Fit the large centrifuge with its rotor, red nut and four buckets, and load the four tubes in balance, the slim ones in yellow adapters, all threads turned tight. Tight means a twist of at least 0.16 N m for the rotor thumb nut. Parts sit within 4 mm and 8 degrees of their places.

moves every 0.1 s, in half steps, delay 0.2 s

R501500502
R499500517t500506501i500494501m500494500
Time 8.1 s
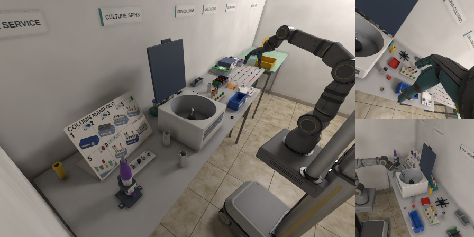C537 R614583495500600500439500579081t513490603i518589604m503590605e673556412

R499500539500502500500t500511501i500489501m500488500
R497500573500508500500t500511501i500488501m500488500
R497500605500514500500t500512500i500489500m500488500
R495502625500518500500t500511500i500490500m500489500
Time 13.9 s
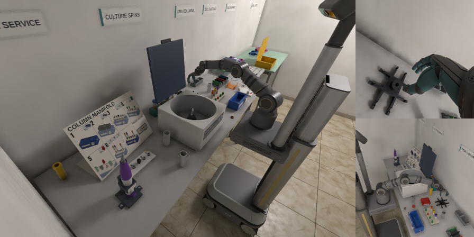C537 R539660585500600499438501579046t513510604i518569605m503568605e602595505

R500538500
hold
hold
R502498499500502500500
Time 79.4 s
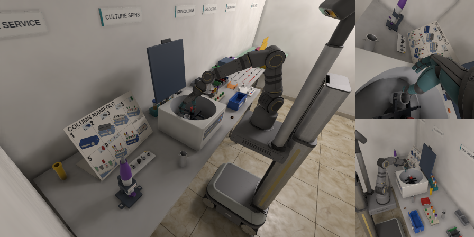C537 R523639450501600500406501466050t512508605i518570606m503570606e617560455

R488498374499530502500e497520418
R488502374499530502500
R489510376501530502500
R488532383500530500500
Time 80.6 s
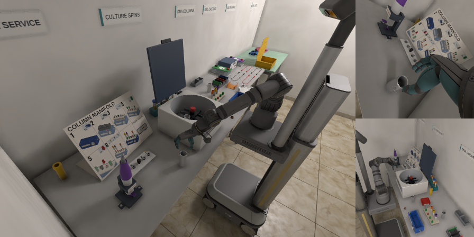C537 R517658396500600500401500513050t513508605i518570606m503570606e612578417

R501498502
hold
R501502502t500501500m500499500
R501518502i500499500
R501538502
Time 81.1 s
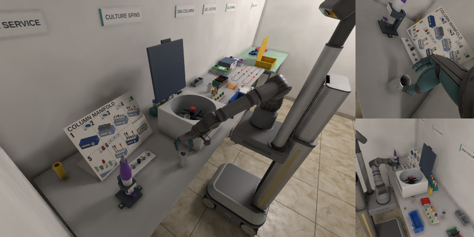C537 R517660397500600499401500513050t512508605i518570606m503570606e612579416

R501546502
R501542502
R501524502
hold
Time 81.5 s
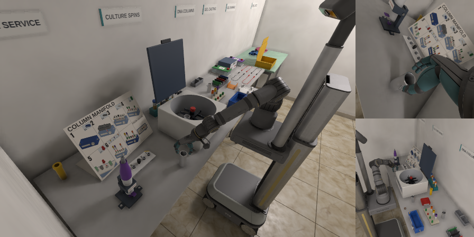C537 R517666396500600499401500513048t512509605i518570606m503570606e610582415

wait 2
R499498502t500502500i500498500m500497500
Rt500504500i500496500m500495500
Rt500504500i500496500m500495500
Rt500504500i500495500m500494500
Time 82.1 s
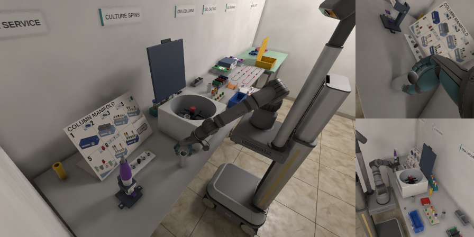C537 R517669396500600499401500513046t513509605i518569606m503568606e610583414

Rt500504500i500495500m500494500
Rt500504500i500494500m500494500
Rt500504500i500494500m500494500
Rt500500499i500494500m500499500
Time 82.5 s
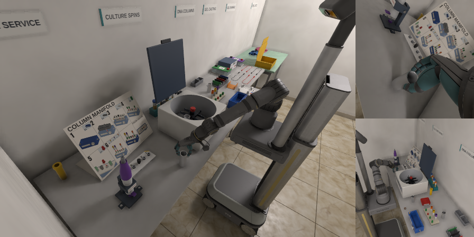C537 R517669397500600499401500513037t513513605i518564606m503562606e610583414

Rt500503499i500497499m500498499
Rt501510498i500495498m500496498
Rt501517497i500492498m500495498
Rt501514498i500494499m500496499
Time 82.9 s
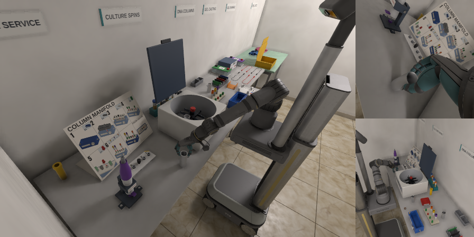C537 R517669397500600499401500513034t513513604i518559606m503560606e610583414

R501496502i499494499
R501480502i499493498
R501458502m500495498
R501426502500498500500
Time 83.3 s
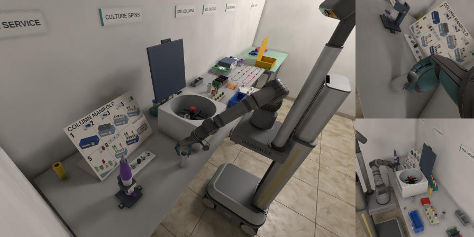C537 R517669397500600499401500513031t513515604i518559605m503560606e610583414

R501402504500496500500
R501382502500488500500t501514498i500492499m501495499
R501374504500482500500t501515497i500491498m501494498
R500372506500474500500t501517496i500490497
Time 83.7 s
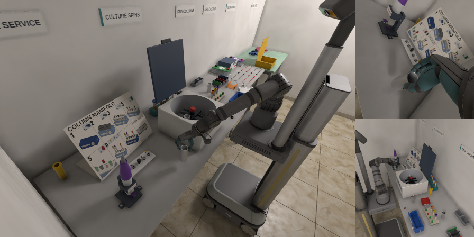C537 R517656397500600499401500512031t513515604i518559605m503560605e612578417

R503374512500470500500i499490497m500493498
R510376526500468500500
R517386545500468500500
R527406571500468500500
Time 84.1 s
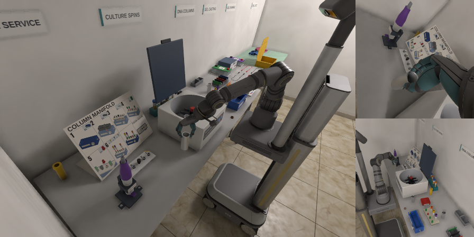C537 R517637397500600499400500499031t513516604i518558605m504560605e615569427

R537430591499466498500
R544456608499466498500
R548476615499466498500
R550490619500468500500
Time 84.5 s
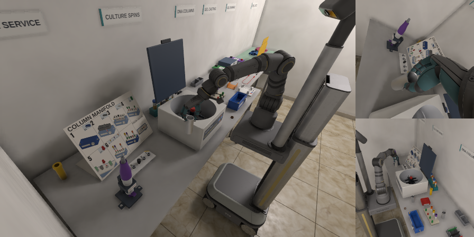C537 R522619407500600499402500479031t513516604i518559605m503559605e620561441

R550496619500468500500
R550500619500468500500
R548500619500466500500
R548502619502466499500
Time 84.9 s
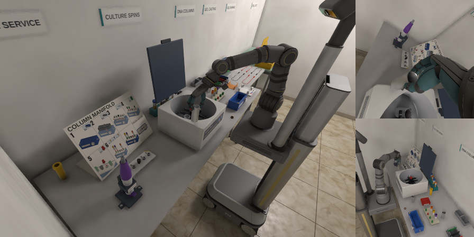C537 R530616427500600499408500460031t513516604i518559605m503559605e629556455

R548504619502466499500
R547520616502468499500
R544540606499470498500
R535568584499474498500
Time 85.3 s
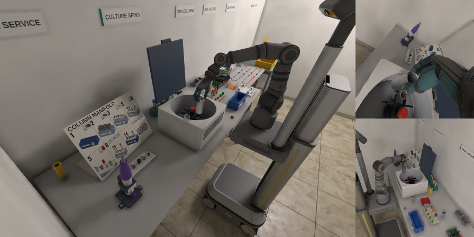C537 R540617450500600499420500440031t513516604i518559605m503559605e635556461

R523584558500480500500
R512582532
R505564515
R502538506502498499500
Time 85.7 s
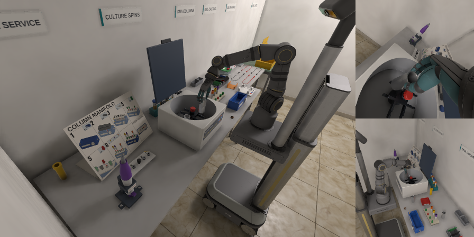C537 R545629464500600499429499429031t513516604i518559605m503559605e632556461

Re488502489
hold
hold
hold
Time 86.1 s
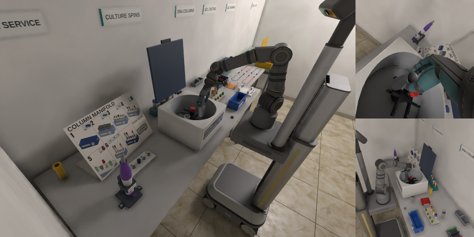C537 R546636465500600499430500428031t513516604i518559605m503559605e627557459

hold
R500502500500496500500
R502506499500490500500
R501510498501484502500
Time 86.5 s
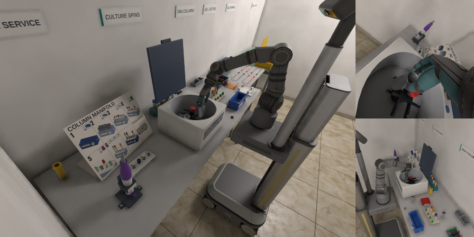C537 R546636465500600499430500428031t513516604i518559605m503560605e627557459

R502510499501482502500
R500510500501482502500t500516497
R500508500501482502500
R500510500501482502500
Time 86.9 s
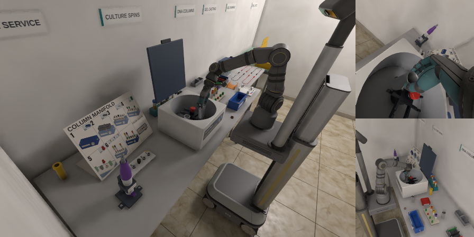C537 R546637464500600500437500422031t513516604i518559605m503560605e625557458

R500510500501484502500
R501516502
R501522502502494499500
R501536502
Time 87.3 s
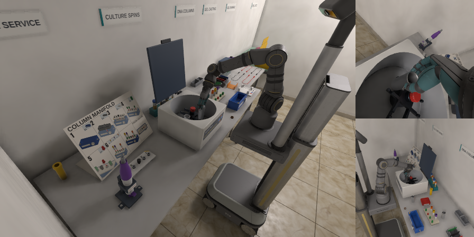C537 R546639464499600500445499417031t512516604i517558605m503560605e621558456

R501546502
R501554502
R501554502
R501550502
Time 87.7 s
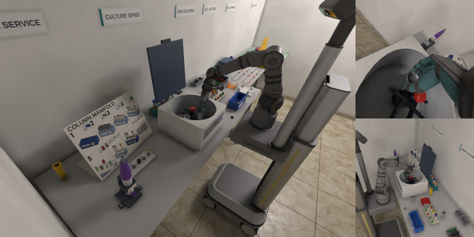C537 R546645464499600501447500415031t512516604i517558605m503560605e617560455

R501542502
R501532502
R501522502
R501514502
